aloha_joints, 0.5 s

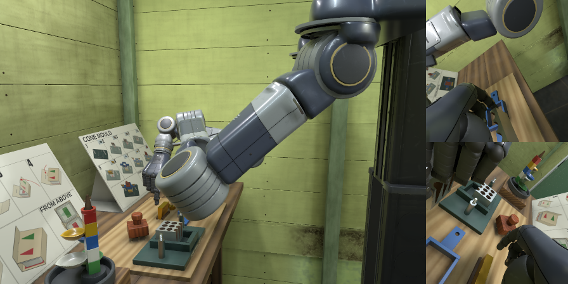R joints 9 40 -10 61 44 -98 -83, 535 -126 81, -1 0 -100, 1 100 0, 46, tips 15 5 125, 15 88 126, 6 43 74, -10 40 66, -21 39 59. L joints 20 53 -82 96 62 -63 -14, 387 -87 131, 0 0 -100, -12 99 0, 35, tips 15 -11 125, 15 -80 125, 6 -43 65, -10 -40 58, -21 -40 52. Torso joints 660. Base. Camera 166 764 427, 21 -96 -18, -98 -22 -1
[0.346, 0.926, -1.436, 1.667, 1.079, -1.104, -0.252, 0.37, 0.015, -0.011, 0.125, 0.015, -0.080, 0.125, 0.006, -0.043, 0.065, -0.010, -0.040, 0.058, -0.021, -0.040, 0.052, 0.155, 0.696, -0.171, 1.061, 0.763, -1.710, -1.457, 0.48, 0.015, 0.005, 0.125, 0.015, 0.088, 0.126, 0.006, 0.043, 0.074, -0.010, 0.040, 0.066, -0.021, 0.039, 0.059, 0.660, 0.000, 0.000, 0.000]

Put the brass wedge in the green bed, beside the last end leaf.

[0.730, 0.920, -1.488, 1.719, 1.328, -1.210, -0.687, 0.21, 0.016, -0.030, 0.122, 0.017, -0.062, 0.123, 0.006, -0.045, 0.063, -0.010, -0.043, 0.056, -0.021, -0.041, 0.051, 0.154, 0.697, -0.171, 1.056, 0.764, -1.707, -1.462, 0.48, 0.015, 0.004, 0.124, 0.015, 0.088, 0.125, 0.006, 0.043, 0.074, -0.010, 0.040, 0.065, -0.021, 0.039, 0.059, 0.660, 0.000, 0.000, 0.000]
